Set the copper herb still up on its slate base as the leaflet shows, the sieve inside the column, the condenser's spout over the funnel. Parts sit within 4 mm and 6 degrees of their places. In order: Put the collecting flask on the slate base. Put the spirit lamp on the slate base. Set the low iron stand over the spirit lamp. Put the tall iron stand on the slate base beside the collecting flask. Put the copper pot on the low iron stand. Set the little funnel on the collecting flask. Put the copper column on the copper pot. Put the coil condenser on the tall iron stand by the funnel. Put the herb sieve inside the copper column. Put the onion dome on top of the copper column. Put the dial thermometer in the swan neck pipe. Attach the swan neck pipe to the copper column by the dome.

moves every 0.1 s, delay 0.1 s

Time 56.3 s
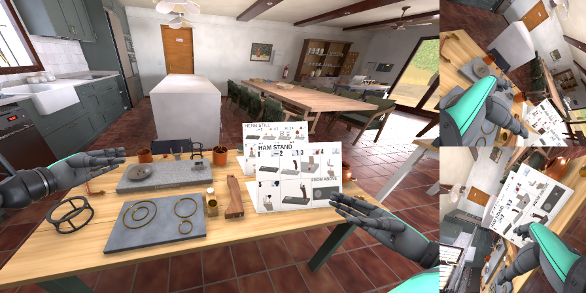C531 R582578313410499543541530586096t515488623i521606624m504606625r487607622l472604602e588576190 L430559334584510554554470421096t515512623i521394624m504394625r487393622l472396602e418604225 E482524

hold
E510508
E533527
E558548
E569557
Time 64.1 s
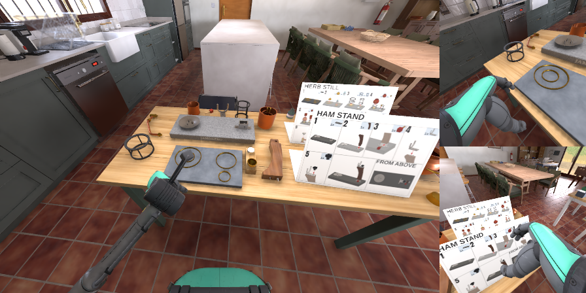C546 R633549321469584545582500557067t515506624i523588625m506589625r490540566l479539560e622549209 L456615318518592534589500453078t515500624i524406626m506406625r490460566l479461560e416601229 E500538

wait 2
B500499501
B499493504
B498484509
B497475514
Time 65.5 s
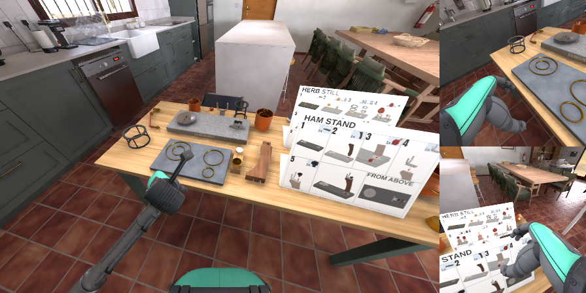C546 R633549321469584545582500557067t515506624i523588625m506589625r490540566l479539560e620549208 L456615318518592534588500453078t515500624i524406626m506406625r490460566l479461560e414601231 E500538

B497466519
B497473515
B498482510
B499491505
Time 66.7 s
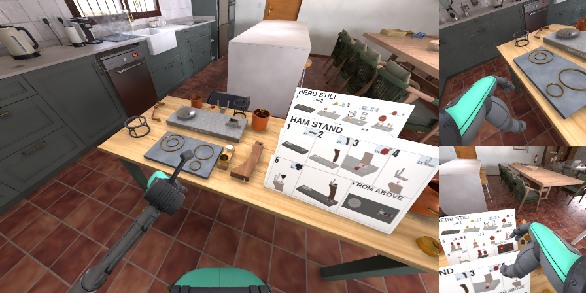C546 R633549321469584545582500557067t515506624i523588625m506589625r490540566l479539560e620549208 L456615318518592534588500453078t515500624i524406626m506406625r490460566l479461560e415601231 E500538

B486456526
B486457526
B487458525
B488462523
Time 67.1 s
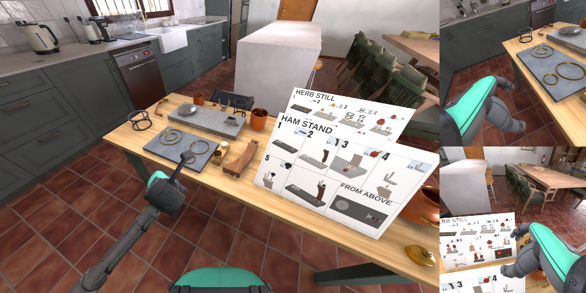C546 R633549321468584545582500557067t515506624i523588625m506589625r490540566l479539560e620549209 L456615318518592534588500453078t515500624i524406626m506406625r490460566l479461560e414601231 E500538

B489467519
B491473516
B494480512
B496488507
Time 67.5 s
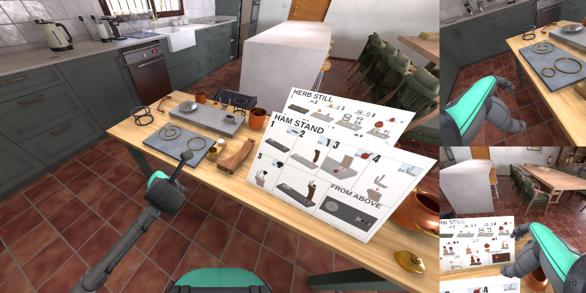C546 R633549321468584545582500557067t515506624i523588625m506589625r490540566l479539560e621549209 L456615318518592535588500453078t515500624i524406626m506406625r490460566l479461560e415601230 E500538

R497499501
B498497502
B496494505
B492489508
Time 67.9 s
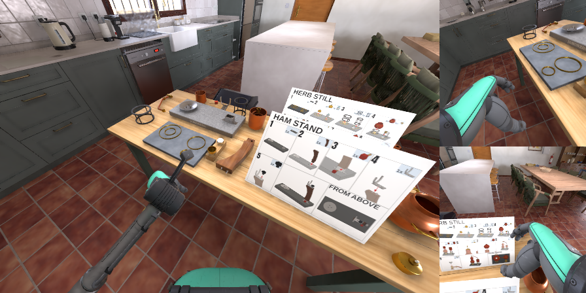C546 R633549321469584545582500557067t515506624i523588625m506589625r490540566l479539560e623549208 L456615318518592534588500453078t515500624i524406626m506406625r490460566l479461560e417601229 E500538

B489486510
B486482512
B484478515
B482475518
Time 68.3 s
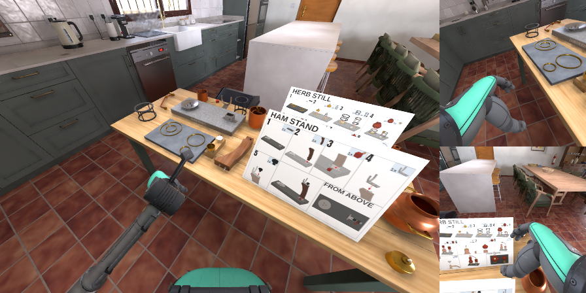C546 R633549321469584545582500557067t515506624i523588625m506589625r490540566l479539560e621549209 L456615318518592534588500453078t515500624i524406626m506406625r490460566l479461560e415601231 E500538

B479472520
B477468522
B476465524
B474464525
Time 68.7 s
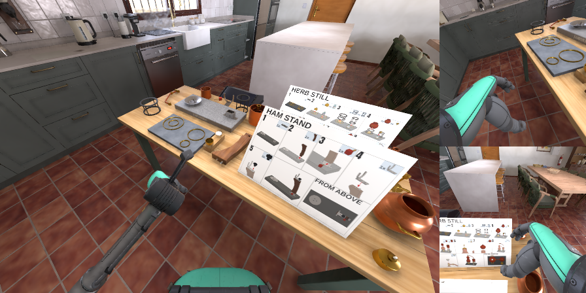C546 R633549321469584545582500557067t515506624i523588625m506589625r490540566l479539560e621549209 L456615318518592534588500453078t515500624i524406626m506406625r490460566l479461560e415601231 E500538

B472462526
B472461527
B472460528
B471459529
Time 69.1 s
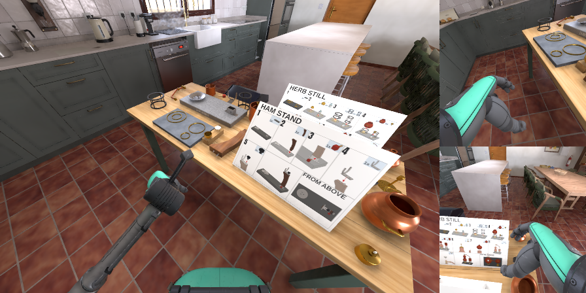C546 R633549321469584545582500557067t515506624i523588625m506589625r490540566l479539560e620549209 L456615318518592534588500453078t515500624i524406626m506406625r490460566l479461560e415601232 E500538

B470458529
B471459528
B472460527
B473462527
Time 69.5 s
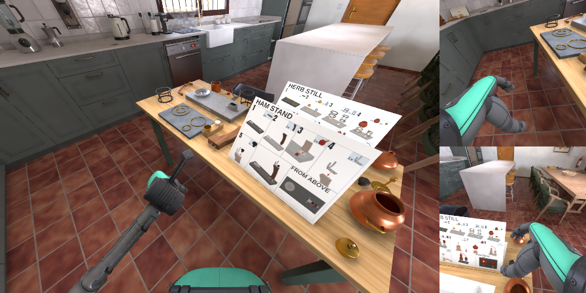C546 R633549321469584545582500557067t515506624i523588625m506589625r490540566l479539560e620549209 L456615318518592535588500453078t515500624i524406626m506406625r490460566l479461560e414601232 E500538

B473463526
B475465524
B477467522
B479471521
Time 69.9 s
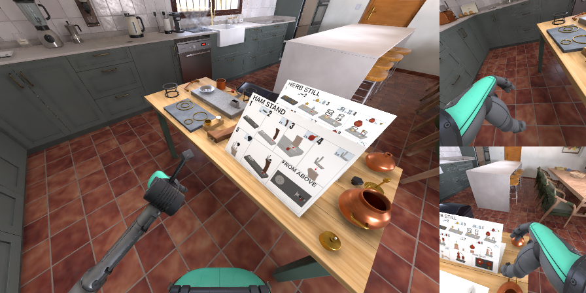C546 R633549321469584545582500557067t515506624i523588625m506589625r490540566l479539560e620549209 L456615318518592535588500453078t515500624i524406626m506406625r490460566l479461560e415601232 E500538

B480474519
B483477516
B486480513
B489484511
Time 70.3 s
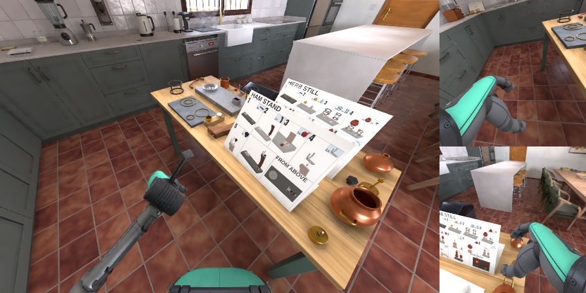C546 R633549321469584545582500557067t515506624i523588625m506589625r490540566l479539560e621549209 L456615318518592535588500453078t515500624i524406626m506406625r490460566l479461560e415601231 E500538

B491488508
B494493506
B497497503
B498497502
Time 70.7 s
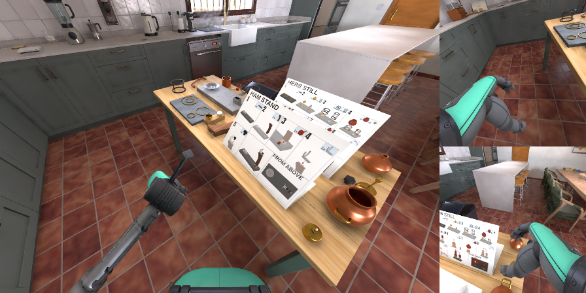C546 R633549321468584545582500557067t515506624i523588625m506589625r490540566l479539560e622549209 L456615318518592534588500453078t515500624i524406626m506406625r490460566l479461560e416601230 E500538

B495494504
B491489508
R503500498500500500500 B487485511
B484480514
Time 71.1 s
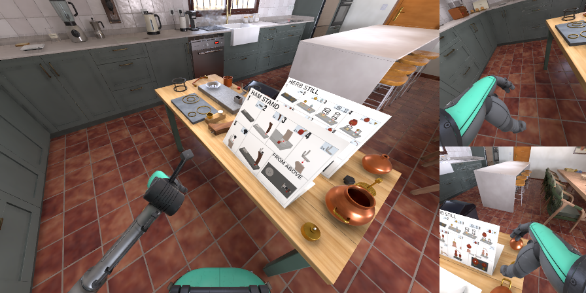C546 R633549321469584545582500557067t515506624i523588625m506589625r490540566l479539560e622549208 L456615317518592534588500453078t515500624i524406626m506406625r490460566l479461560e416601230 E500538

B480476517
B477472521
B475469523
B473466525
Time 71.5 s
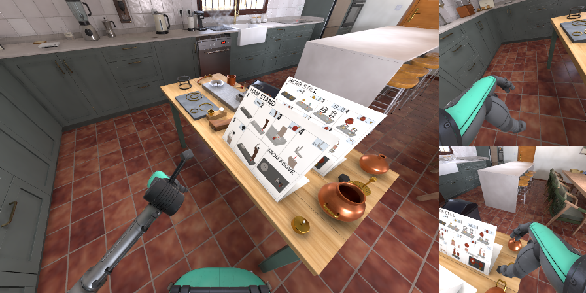C546 R633549321469584544582500557067t515506624i523588625m506589625r490540566l479539560e621549209 L456615318518592534588500453078t515500624i524406626m506406625r490460566l479461560e415601231 E500538

B471463526
B470462527
B470462528
B470462528
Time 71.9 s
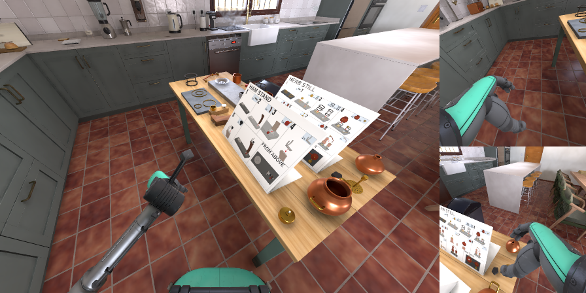C546 R633549321469584545582500557067t515506624i523588625m506589625r490540566l479539560e620549209 L456615318518592534588500453078t515500624i524406626m506406625r490460566l479461560e415601232 E500538

B470462527
B471464526
B473467524
B475469522
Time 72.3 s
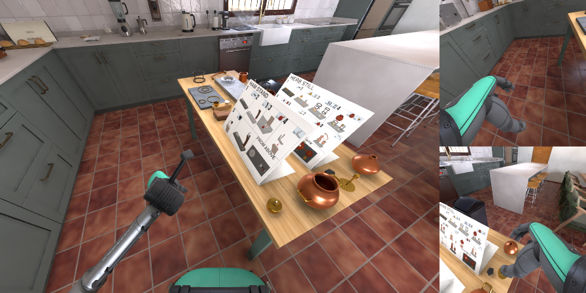C546 R633549321469584545582500557067t515506624i523588625m506589625r490540566l479539560e620549209 L456615318518592534588500453078t515500624i524406626m506406625r490460566l479461560e415601232 E500538

B477472520
B481476518
B484481514
B488485511
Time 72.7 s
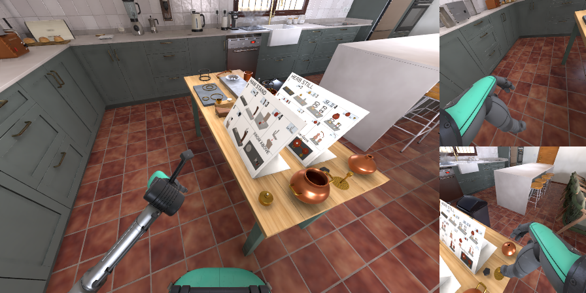C545 R633549321469584545582500557067t515506624i523588625m506589625r490540566l479539560e621549209 L456615318518592535588500453078t515500624i524406626m506406625r490460566l479461560e415601231 E500538

B492490507
B496495504
B498497502
B499493504
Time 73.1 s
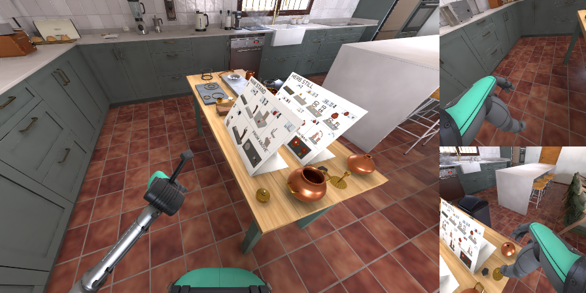C546 R633549321469584545582500557067t515506624i523588625m506589625r490540566l479539560e622549209 L456615318518592534588500453078t515500624i524406626m506406625r490460566l479461560e416601230 E500538

B497487508
B496480512
B494474515
R502501499 B493468518
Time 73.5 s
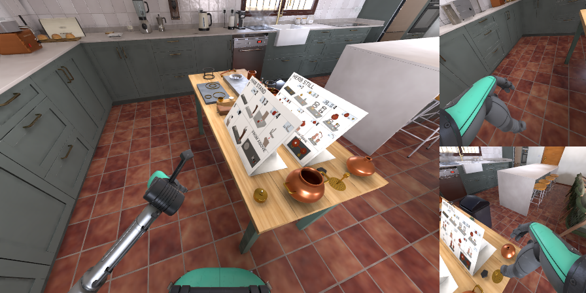C546 R633549321469584545582500557067t515506624i523588625m506589625r490540566l479539560e621549208 L456615318519592534588500453078t515500624i524406626m506406625r490460566l479461560e416601230 E500538

B492463521
B492459524
B491456526
B491453527
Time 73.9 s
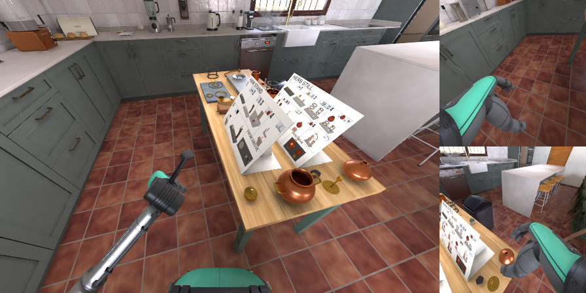C546 R633549321469584545582500557067t515506624i523588625m506589625r490540566l479539560e620549208 L456615318518592534588500453078t515500624i524406626m506406625r490460566l479461560e415601231 E500538

B490451528
B490450529
B490451528
B490452527
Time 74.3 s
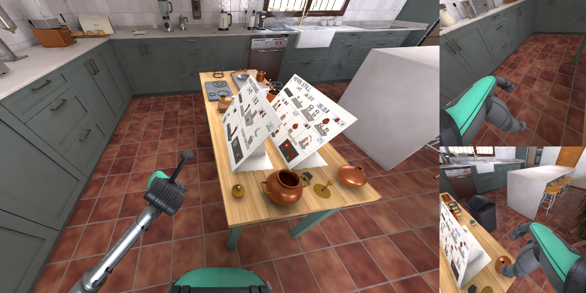C546 R633549321469584545582500557067t515506624i523588625m506589625r490540566l479539560e620549208 L456615318518592534588500453078t515500624i524406626m506406625r490460566l479461560e414601231 E500538

B491455526
B492458525
B492462523
B493466520
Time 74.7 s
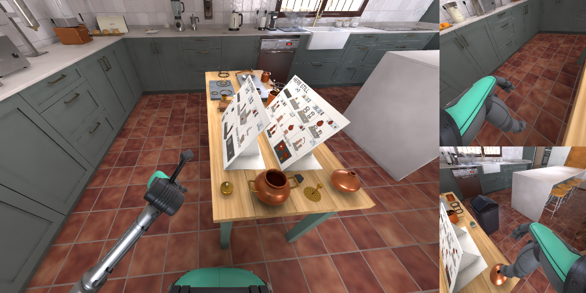C546 R633549321469584545582500557067t515506624i523588625m506589625r490540566l479539560e620549208 L456615318518592534588500453078t515500624i524406626m506406625r490460566l479461560e414601231 E500538

B494472516
B495478513
B496484509
B498490505
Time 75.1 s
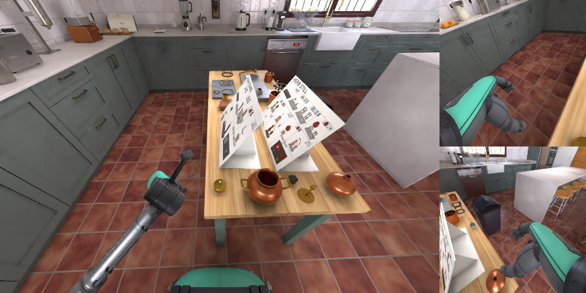C546 R633549321469584545582500557067t515506624i523588625m506589625r490540566l479539560e621549209 L456615318518592534588500453078t515500624i524406626m506406625r490460566l479461560e415601230 E500538

B500495503
B502492505
B504482510
B507471516
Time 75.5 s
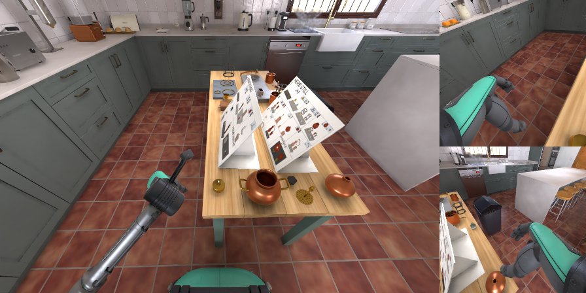C546 R633548321469584545582500557067t515506624i523588625m506589625r490540566l479539560e623549208 L457615318519592534588499453078t515500624i524406626m506406625r490460566l479461560e417601230 E500538

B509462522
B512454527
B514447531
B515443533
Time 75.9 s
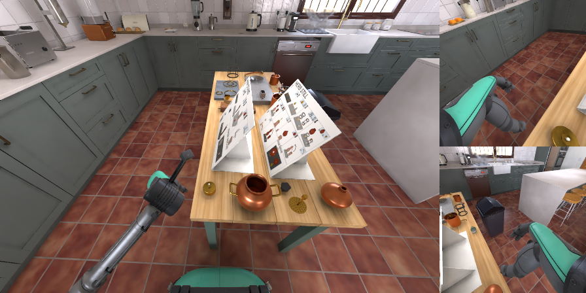C546 R633549321469584545582500557067t515506624i523588625m506589625r490540566l479539560e619549207 L456615318518592535588500453078t515500624i524406626m506406625r490460566l479461560e414601230 E500538

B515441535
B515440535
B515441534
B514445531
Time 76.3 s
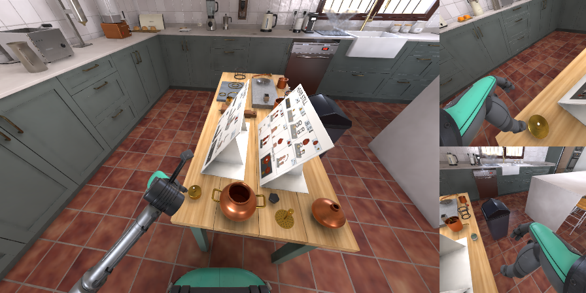C546 R633549321469584545582500557067t515506624i523588625m506589625r490540566l479539560e619549207 L456615318518592534588500453078t515500624i524406626m506406625r490460566l479461560e413601230 E500538

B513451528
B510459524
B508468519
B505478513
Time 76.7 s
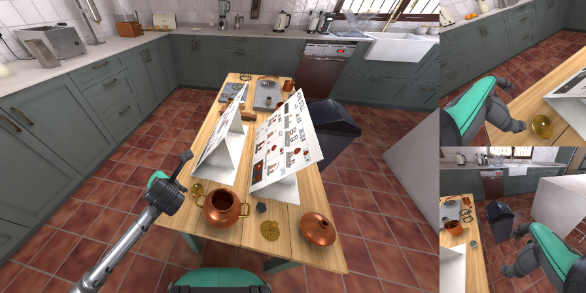C546 R633549321469584544582500557067t515506624i523588625m506589625r490540566l479539560e620549207 L456615317518592534588500453078t515500624i524406626m506406625r490460566l479461560e414601229 E500538

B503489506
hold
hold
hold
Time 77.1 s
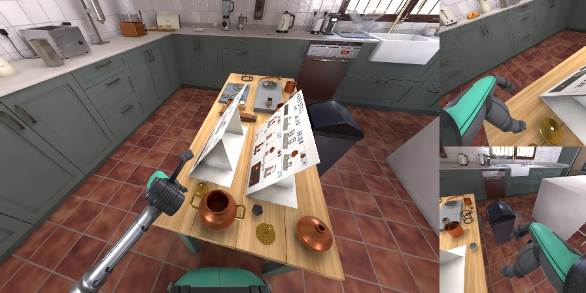C546 R633549321469584544582500557067t515506624i523588625m506589625r490540566l479539560e622549209 L456615318518592534588500453078t515500624i524406626m506406625r490460566l479461560e416601229 E500538

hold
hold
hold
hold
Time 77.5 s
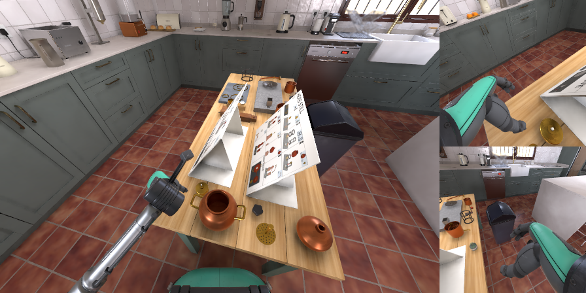C546 R633549321469584545582500557067t515506624i523588625m506589625r490540566l479539560e622549209 L456615318518592534588500453078t515500624i524406626m506406625r490460566l479461560e416601229 E500538

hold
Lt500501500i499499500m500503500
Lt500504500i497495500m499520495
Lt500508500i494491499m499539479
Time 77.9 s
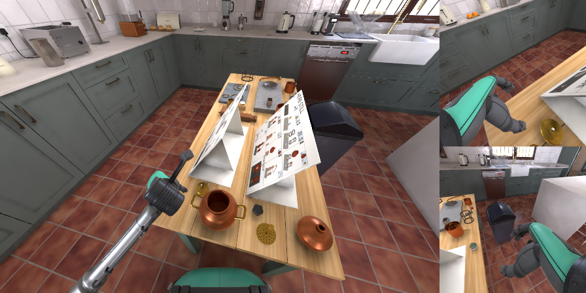C546 R633549321469584545582500557067t515506624i523588625m506589625r490540566l479539560e622549209 L456615318518592534588500453078t515500624i523406626m506408625r490460566l479461560e417601229 E500538

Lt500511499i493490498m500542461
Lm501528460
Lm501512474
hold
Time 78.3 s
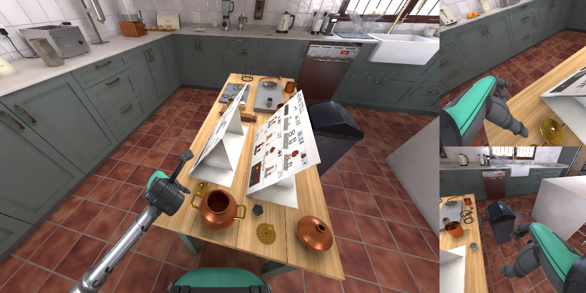C546 R633549321469584545582500557067t515506624i523588625m506589625r490540566l479539560e622549209 L456615318518592534588500453072t515511623i516395624m506454584r490460566l479461560e417601229 E500538

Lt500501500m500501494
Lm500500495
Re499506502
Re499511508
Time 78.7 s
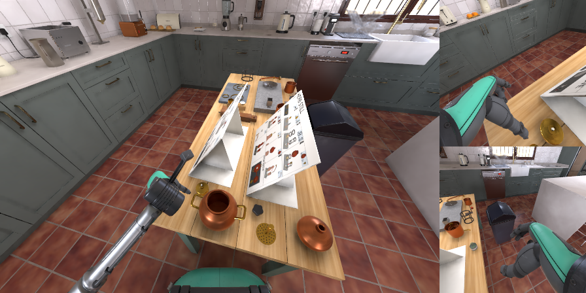C546 R633549321469584545582500557067t515506624i523588625m506589625r490540566l479539560e622549209 L456615318518592534588500453072t515512623i516394624m506456575r490460566l479461560e417601229 E500538

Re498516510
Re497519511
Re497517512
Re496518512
